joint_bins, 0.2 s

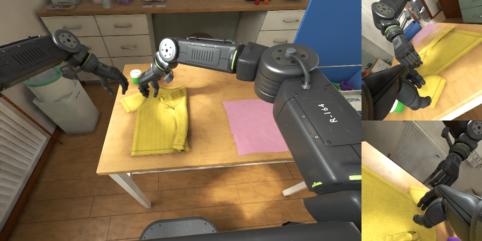R joints 95 10 -102 64 119 -50 -36, 580 78 60, 0 -1 -100, 17 99 -1, 18, tips 12 24 104, 18 54 105, 3 55 105, -10 55 102, -24 57 92. L joints 97 41 -105 66 134 -68 -71, 594 203 72, -1 0 -100, -8 100 0, 28, tips 13 -19 104, 18 -60 105, 3 -60 105, -10 -60 102, -24 -63 92. Torso joints 597. Base. Camera 130 -5 461, 62 -5 -79, -8 -100 0

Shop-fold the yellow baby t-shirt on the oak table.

128 128 128 129 128 128 128 56 128 128 128 128 128 128 128 128 128 128 128 128 128 128 128 127 127 129 125 128 127 127 89 128 128 128 128 128 128 128 128 128 128 128 128 128 128 128 128 128 128 128
